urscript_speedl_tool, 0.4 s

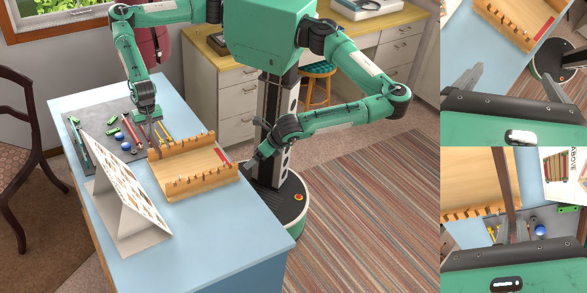R -277 1103 1364, 0 100 1, -91 1 -41, 11. L 130 1030 1153, -43 85 31, 57 -1 82, 110. Base. Camera 1267, 0 65 76, 100 0 0

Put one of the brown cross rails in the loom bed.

speedl(in_tool([0.183, -0.126, 0.030, 0.00, 0.01, -0.03]), a=5) # right
rq_move(255) # right
speedl(in_tool([-0.001, 0.000, 0.000, 0.00, 0.00, 0.00]), a=5) # left
rq_move(0) # left
set_base([0.000, 0.000, 0.000])
